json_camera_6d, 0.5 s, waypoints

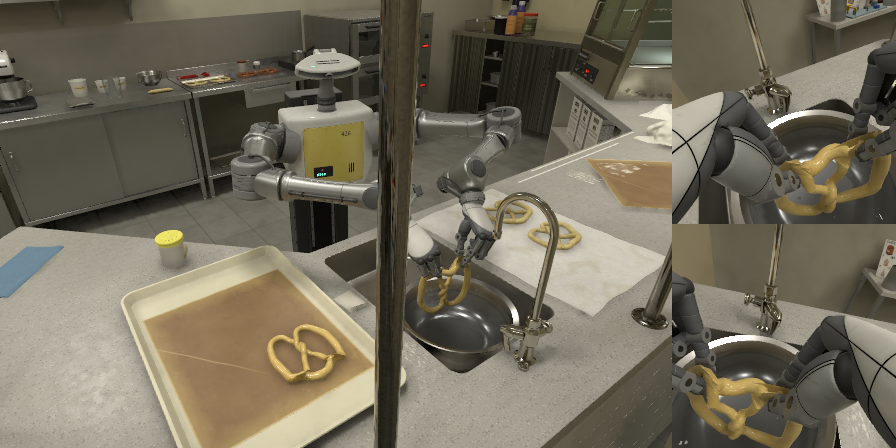R 244 117 1111, 39 73 57, 37 44 -82, 0, tips 17 39 135, 18 57 136, 7 47 74, -11 44 66. L 324 94 1148, -31 90 29, -49 -42 77, 0, tips 17 -39 135, 18 -56 136, 7 -47 74, -11 -45 66. Base. Camera 1670, -3 -87 -49
{"right": {"position": [0.244, 0.117, 1.111], "rotation": [0.845, -0.526, 0.095, 0.368, 0.442, -0.818], "gripper": 0.000, "thumb": [0.017, 0.039, 0.135], "index": [0.018, 0.057, 0.136], "middle": [0.007, 0.047, 0.074], "ring": [-0.011, 0.044, 0.066]}, "left": {"position": [0.324, 0.094, 1.148], "rotation": [-0.814, -0.101, -0.573, -0.489, -0.415, 0.767], "gripper": 0.000, "thumb": [0.017, -0.039, 0.135], "index": [0.018, -0.056, 0.136], "middle": [0.007, -0.047, 0.074], "ring": [-0.011, -0.045, 0.066]}, "base": [0.000, 0.000, 0.000]}

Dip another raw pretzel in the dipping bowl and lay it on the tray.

{"right": {"position": [0.092, 0.010, 1.085], "rotation": [0.858, -0.512, -0.037, 0.242, 0.466, -0.851], "gripper": 0.000, "thumb": [0.017, 0.046, 0.134], "index": [0.019, 0.051, 0.134], "middle": [0.007, 0.047, 0.074], "ring": [-0.011, 0.044, 0.066]}, "left": {"position": [0.161, -0.013, 1.122], "rotation": [-0.827, -0.171, -0.536, -0.427, -0.430, 0.796], "gripper": 0.000, "thumb": [0.017, -0.044, 0.133], "index": [0.019, -0.050, 0.134], "middle": [0.007, -0.047, 0.075], "ring": [-0.011, -0.044, 0.066]}, "base": [0.000, 0.000, 0.000]}
